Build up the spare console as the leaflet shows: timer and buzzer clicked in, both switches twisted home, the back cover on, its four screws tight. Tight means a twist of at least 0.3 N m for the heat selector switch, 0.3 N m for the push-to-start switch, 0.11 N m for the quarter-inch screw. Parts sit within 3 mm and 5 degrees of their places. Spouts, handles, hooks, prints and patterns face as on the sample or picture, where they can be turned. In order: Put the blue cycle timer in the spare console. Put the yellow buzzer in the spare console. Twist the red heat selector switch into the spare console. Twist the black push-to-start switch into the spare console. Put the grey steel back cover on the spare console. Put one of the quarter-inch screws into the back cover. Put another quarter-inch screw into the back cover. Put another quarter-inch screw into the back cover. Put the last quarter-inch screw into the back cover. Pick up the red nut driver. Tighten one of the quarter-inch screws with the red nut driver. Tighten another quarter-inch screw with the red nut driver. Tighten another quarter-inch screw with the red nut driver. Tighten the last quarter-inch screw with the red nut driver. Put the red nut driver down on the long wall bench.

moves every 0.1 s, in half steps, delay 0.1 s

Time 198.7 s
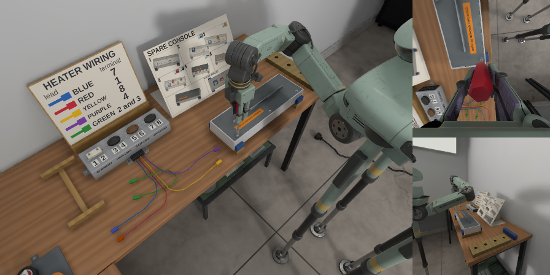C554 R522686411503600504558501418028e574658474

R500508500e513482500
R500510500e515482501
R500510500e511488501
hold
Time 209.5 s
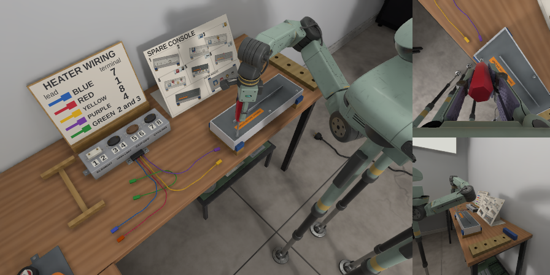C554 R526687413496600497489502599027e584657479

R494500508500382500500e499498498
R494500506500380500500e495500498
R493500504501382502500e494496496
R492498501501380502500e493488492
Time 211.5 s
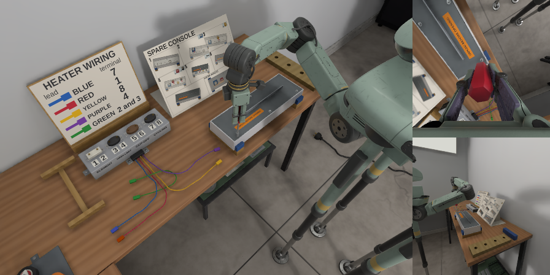C554 R522689412504600503519502402027e578654475

R500500506500566500500
R501500508500588500500
R502500506502592499500e536456494
R502500506502582499500e523476499
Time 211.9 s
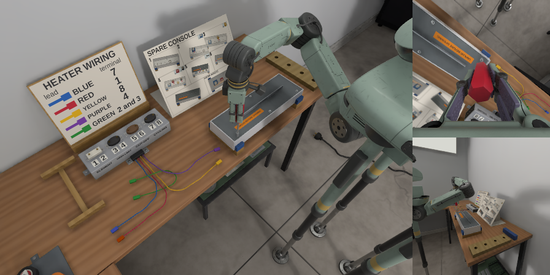C554 R522689413505600500471501404027e581650475

R504500505502568499500e510500505
R504500505500560500500
R503500503500556500500e510500505
R503500503502556499500e504506505
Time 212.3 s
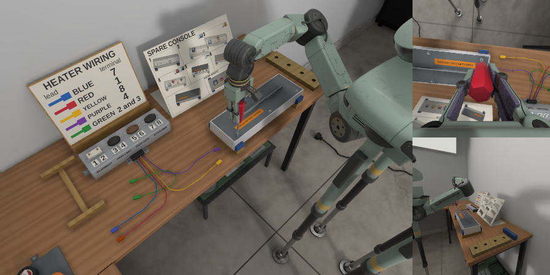C554 R523689414504600498428501430027e586647475

R503500503501558497500
R503500503499558498500e510500505
R505500502500556500500e507508508
R500500500500500500500e500500500
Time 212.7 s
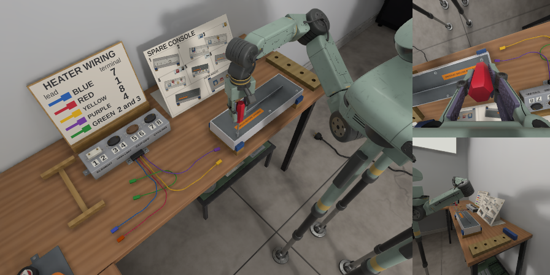C554 R523689415503600497407502464027e587647476

R498500501499478498500
hold
R500500500
hold
hold
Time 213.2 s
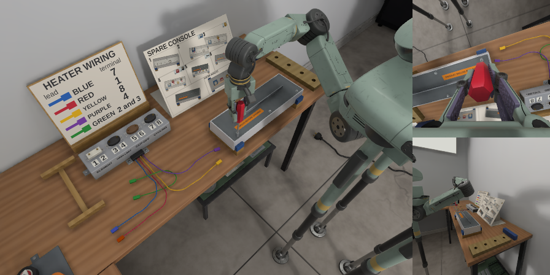C554 R523689415503600496408502460027e587647476

R500490500
R500478500
R502474506500496500500
R505482515501488502500
R513486538501474502500
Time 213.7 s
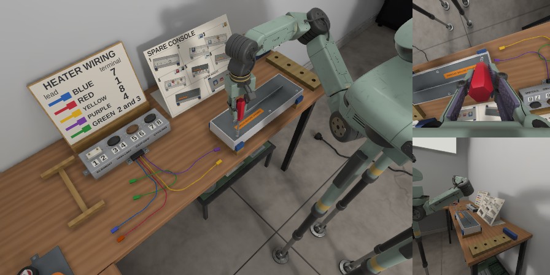C554 R523686415504600497409502459027e587646475

R523488566500456500500
R528490588500442500500e543540534
R530496595500436500500e558526529
R530498595502434499500e570508520
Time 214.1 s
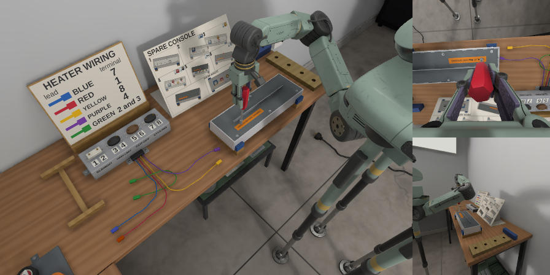C554 R528683428503600497425501434027e594653480

R530500595502434499500e578492511
R532500599502434499500e575494508
R530500595502436499500e565498505
R527506586500440500500e550518510
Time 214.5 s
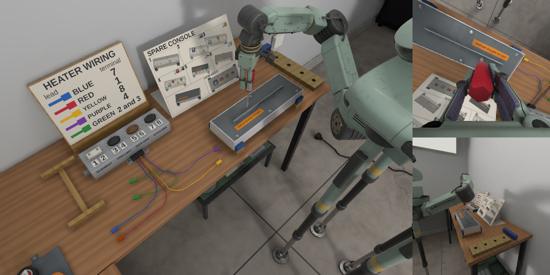C554 R534683448504600499464501407027e609653484

R523516573500448500500e540526512
R514520548502464499500e529510505
R507514521e520490495
R501508502502496499500e511486494
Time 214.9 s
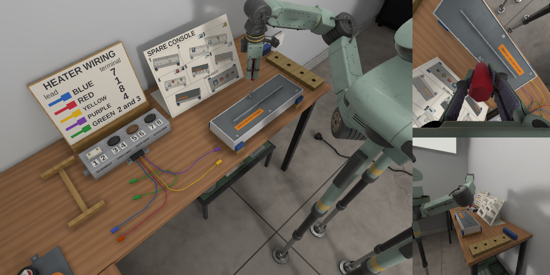C554 R539686464504600500500500400027e618657485

R499506498
R500508500
R500512500
hold
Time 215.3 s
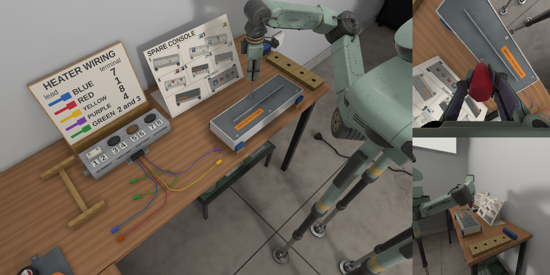C554 R539687464504600501502501400027e620655485

R500504500
hold
hold
R501502502500532500500
R501502504500566500500
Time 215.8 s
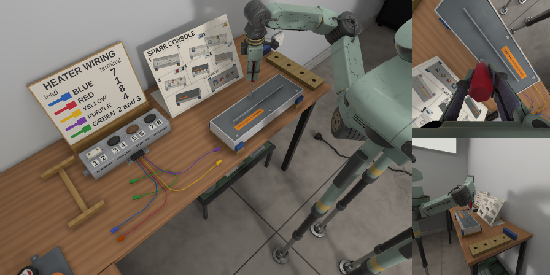C554 R539688464504600501502501400027e620656485

R502502506500592500500
R503502508500608500500e526456478
R504502507500616500500e525464481
R506502506500618500500e522484490
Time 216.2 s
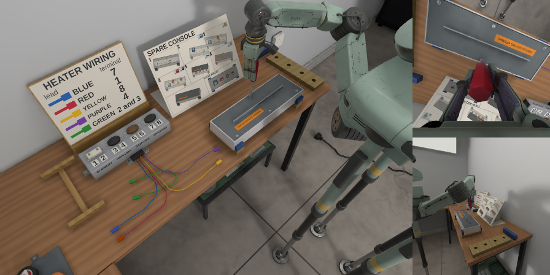C554 R540688466504600499443501418027e624649482

R508502504500616500500e517504501
R509502501500616500500e518500498
R508502499500616500500e522498497
R508502499500620500500e519506500
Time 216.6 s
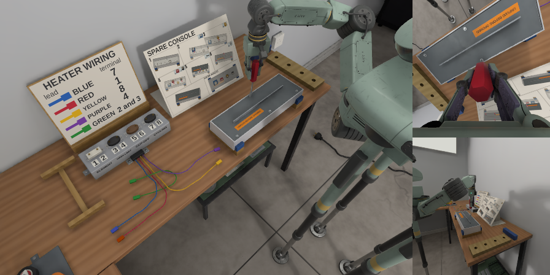C554 R541688466502600496401501489027e628647480

R508502497500618500500e515516506
R507502496500618500500e516502499
R506502494500620500500e516496497
R504502494500618500500e509504501
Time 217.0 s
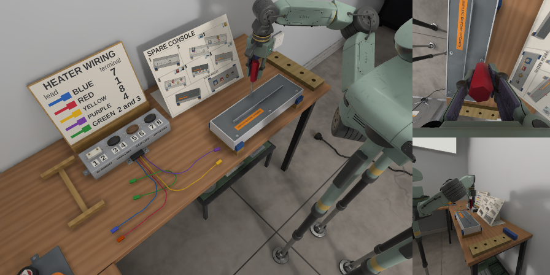C554 R543688466498600497428501570027e631648480

R502502493500618500500e504504501
R501500491500618500500e504492494
R499500492500618500500e499492496
R497500492500620500500e492502503
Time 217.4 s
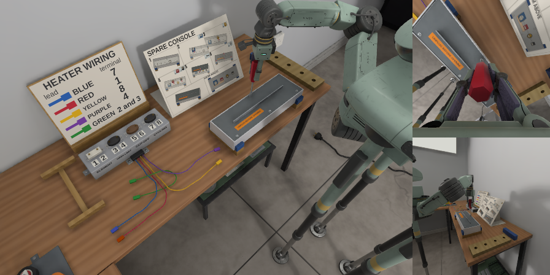C554 R544688464496600499505501600027e633647480

R496500493499618498500e486508507
R494500494499620498500e485496501
R494500496500618500500e485494499
R492500496500620500500e484500503
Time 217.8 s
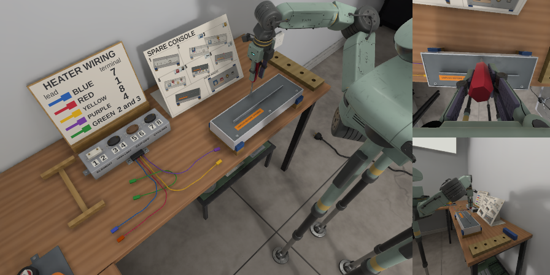C554 R543688463497600503580501560027e631647480

R493500498500618500500e479502505
R492500501499620498500e479496501
R492500503500618500500e485494499
R492500503500616500500e492476488
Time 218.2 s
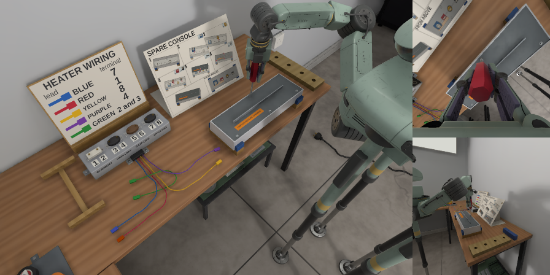C554 R541689462500600504598501478027e627647480

R495500504500598500500e500464481
R497500503500572500500e498480488
R499492503500540500500e494502502
R500486500499508498500e491514510
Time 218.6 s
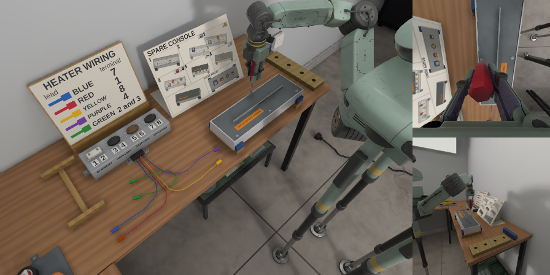C554 R540689463502600504559501419027e626642478

R501488497499470498500e492522513
R503496497500438500500e493532517
R505500496500410500500e499532517
R507500496500392500500
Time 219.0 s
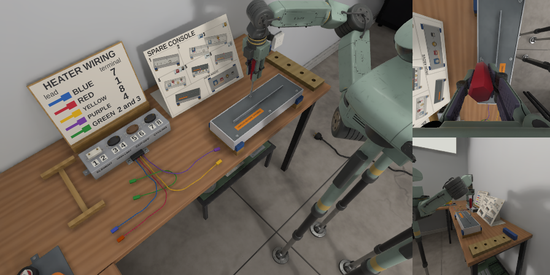C554 R540687463502600504572501431027e624647481

R508500497500382500500
R508500499500382500500e508526510
R509500501500380500500e519506500
R509498501500380500500e519504500
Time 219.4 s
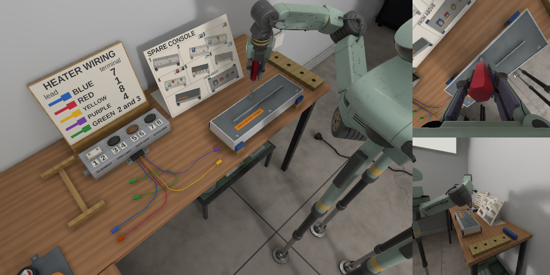C554 R542687462499600504600501506027e625654484

R508500504500382500500e514512504
R507502508500382500500e515504499
R505500509500380500500e513504500
R503498508500382500500e505508502
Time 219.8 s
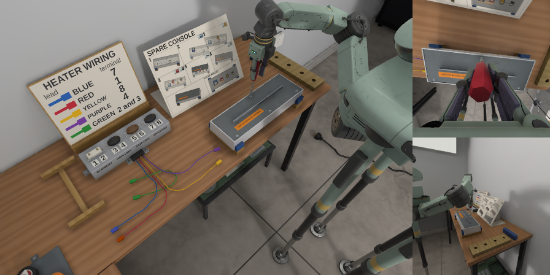C554 R543687463496600501559501581027e628655484

R501500508500380500500e503504501
R499502509500382500500e502498499
R497500510500380500500e494502502
R496500508500380500500e494502502
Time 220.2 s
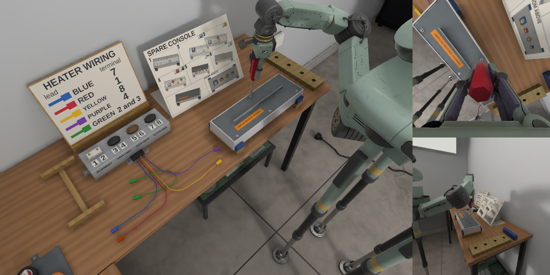C554 R544687465496600498477501597027e629656484

R494500506500380500500e491494499
R493498504503382501500e487492498
R492500503501382502500e484498501
R492500501500380500500e485492499
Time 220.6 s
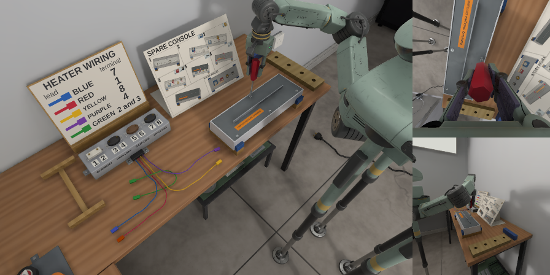C554 R542687466499600496411501545027e627656484

R491500499500380500500e484488497
R490500497502382499500e482492498
R492500496500380500500e485494499
R494500496500384500500e484502501
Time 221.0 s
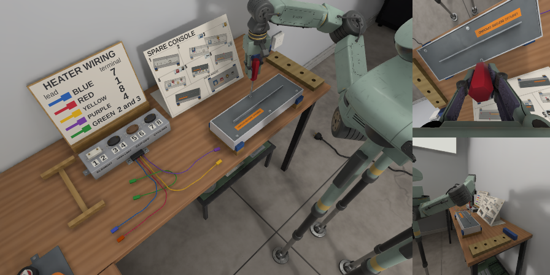C554 R541687466502600497408501461027e623654484

R496500495500402500500e489498499
R496504495500426500500e495494498
R497508497500458500500
R499512498
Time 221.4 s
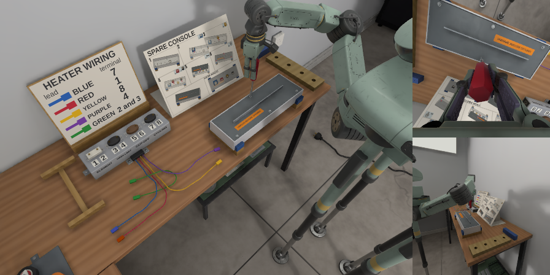C554 R540687465504600499456501410027e621654484

R500510500
hold
hold
R501502502500532500500
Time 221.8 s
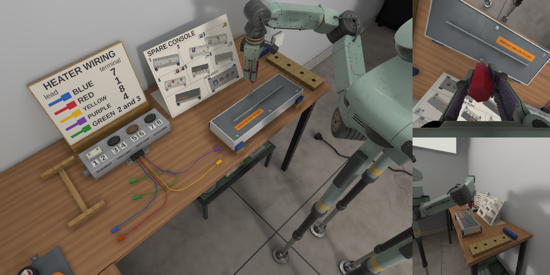C554 R539689465504600500462501408027e621654484

R503502503498566501500
R504502507498592501500e527462480
R506502506500610500500e529460480
R508502504500620500500e523478488
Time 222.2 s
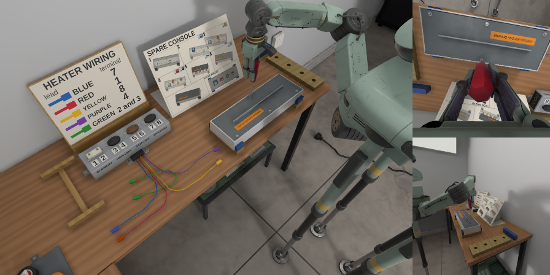C554 R540689466503600498429501430027e624650482

R510502503500620500500e521496495
R509502501500618500500e520498495
R508502499500620500500e518502498
R508502497500618500500e515506501
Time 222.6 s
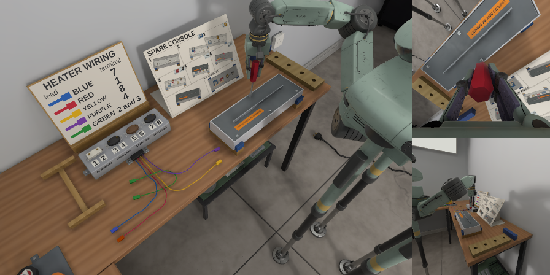C554 R542689467500600496401501511027e629647480

R507502496500620500500e514512504
R506502494500620500500e516498497
R506502494500620500500e513496495
R504502492500618500500e509494495
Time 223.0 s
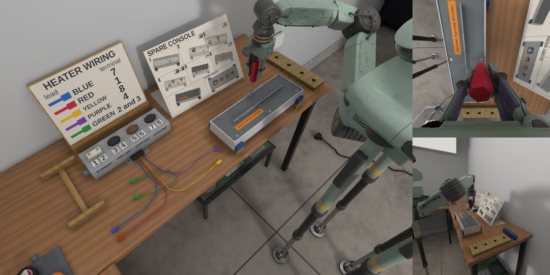C554 R543689466497600497445501583027e632648480

R502502493500618500500e501496497
R499502492499618498500e496498499
R497502492499622498500e490500501
R496502493500620500500e488500502
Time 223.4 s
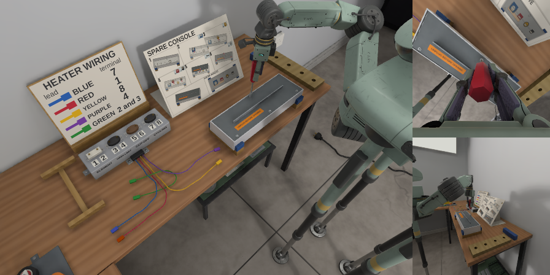C554 R544689464495600500527501596027e633647479

R496502493500620500500e485502505
R494502494500620500500e479504505
R492502496499622498500e479496501
R491500499499620498500e479496501
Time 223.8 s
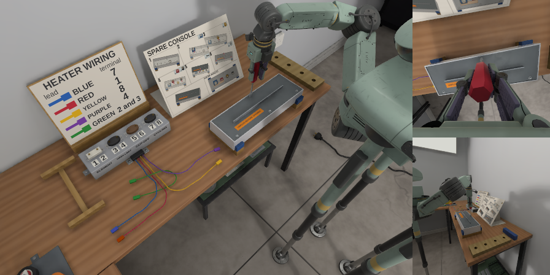C554 R543689462497600504592501540027e630647480

R492500501500618500500e477506506
R492500503500618500500e484490497
R493500504498616501500e489480491
R495500504500596500500e492488494
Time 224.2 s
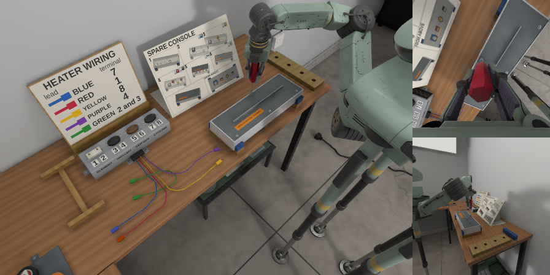C554 R541689462501600504589501455027e626646480

R496500501499572498500
R498492501499542498500
R500486500500510500500
R503488497500470500500
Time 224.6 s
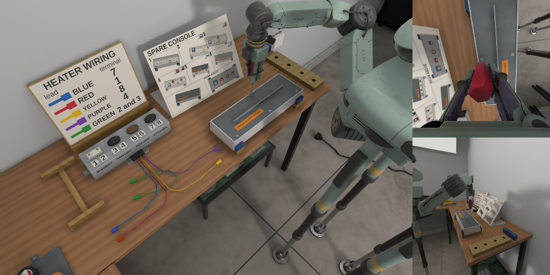C554 R540689463503600503553501415027e625642478

R503496497500436500500e496534520
R505500496500408500500
R508500497500390500500e499542522
R509500497500382500500
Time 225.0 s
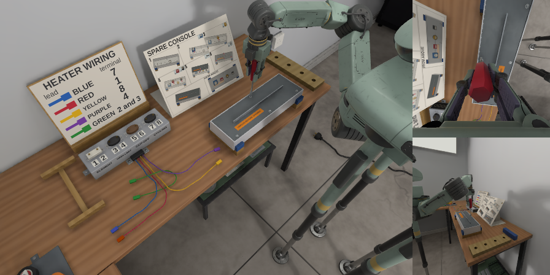C554 R540687462501600504582501443027e625648481

R508500499499382498500e503534514
R507500502499380498500e507522508
R508500504500382500500e516510503
R508500504501382502500e519504500
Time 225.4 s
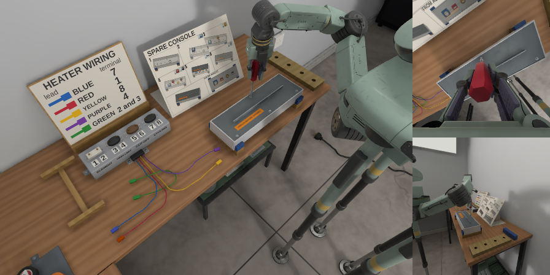C554 R542687462498600503597501526027e625655484

R508500506500380500500e515506501
R505500509500380500500e509508501
R503500509500382500500e508502499
R501500508500380500500e504500499
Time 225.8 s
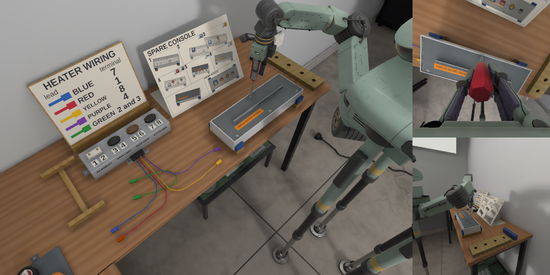C554 R544687463496600501543501590027e628656485

R499500509500380500500e499504503
R497500510500380500500e496502501
R494500508500380500500e494496500
R494500506501380502500e492490496
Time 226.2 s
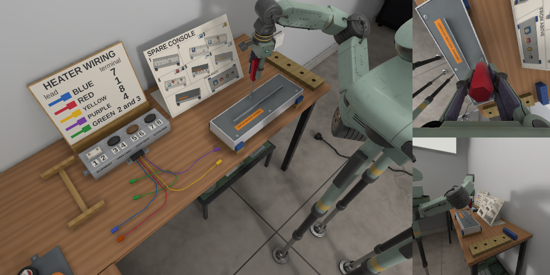C554 R544687465497600497459502591027e629657485

R493500504501380502500e487496500
R492500503500380500500e483494499
R490500501502382499500e481496500
R491500499502382499500e483496499
